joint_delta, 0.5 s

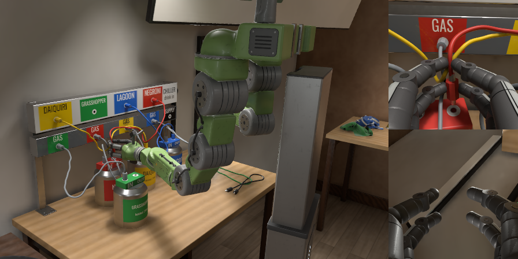R joints 42 0 79 69 15 -113 -90, 427 -644 535, 30 -79 -53, 43 61 -66, 35, tips 18 -25 147, 18 25 147, -18 25 146, -18 -25 147. L joints -38 10 18 61 80 31 -5, 675 -130 249, 98 -21 -1, -21 -98 0, 2, tips 18 4 146, 18 -14 150, -18 -14 147, -18 13 146. Torso joints 790. Base. Camera -244 1055 767, 40 -87 -28, -90 -43 4

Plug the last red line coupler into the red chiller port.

R500500500500500500500501t500500500i500500500m500500500r500500500 L496528453491405507561498t500464472i500556450m500551458r500451460 B500500500
